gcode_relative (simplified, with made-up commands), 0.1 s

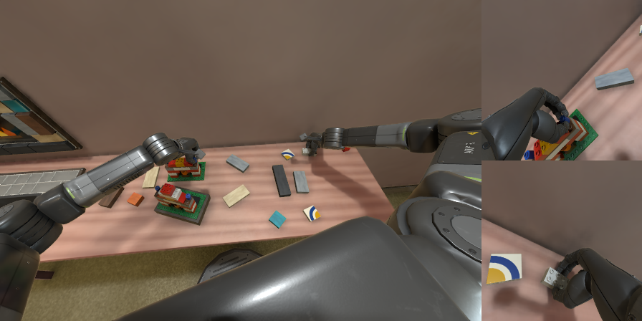R 438 -519 22, 0 0 -100, 88 -47 0, 26, tips 15 25 124, 24 66 125, 6 67 125, -9 40 61, -21 39 55. L 509 8 110, 3 -2 -100, -87 49 -4, 7, tips 15 -36 123, 23 -58 125, 6 -59 125, -10 -43 56, -22 -42 51. Base. Head -20 54. Camera 60 -28 665, 55 -20 -81, -34 -94 0

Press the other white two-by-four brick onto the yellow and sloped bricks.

T1 G91 G1 X0.0 Y0.0 Z0.0 A0.0 B0.0 C0.0 S11.3
T1 M100 (ring) -0.5 0.0 -1.3
T1 M100 (little) -0.5 -0.4 -0.9
T2 G91 G1 X0.5 Y-0.5 Z1.5 A0.0 B0.0 C0.0 S8.3
T2 M100 (thumb) 0.0 2.7 1.1
T2 M100 (index) 0.2 -1.7 0.5
T2 M100 (middle) 0.0 -1.7 0.7
